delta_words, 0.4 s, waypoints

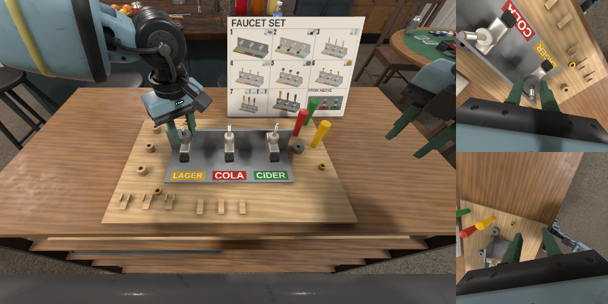R 324 242 220, 0 100 0, 50 0 -86, 40. L -105 315 309, 0 100 0, -81 0 -59, 32. Base. Head 0 51. Camera 436, 0 78 63, 100 0 0

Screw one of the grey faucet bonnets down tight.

R away 1 L right 1 down 1 away 1 tipaway 1 cw 54 close 9 B500500500
